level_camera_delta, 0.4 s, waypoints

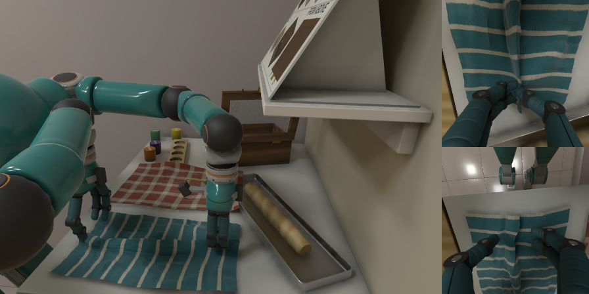R -269 398 544, 1 100 0, 12 0 99, 52, tips 0 -35 145, 12 34 146, -12 34 147. L 5 414 514, -1 100 -2, 13 2 99, 0, tips 0 8 145, 12 -3 146, -12 -2 146. Base. Camera 1269, 1 37 93, 100 -2 0

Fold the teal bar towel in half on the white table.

R501495500500500500501t500499499i500500500m500500500 L500500500t500479488i500517490m500516491 B500500500
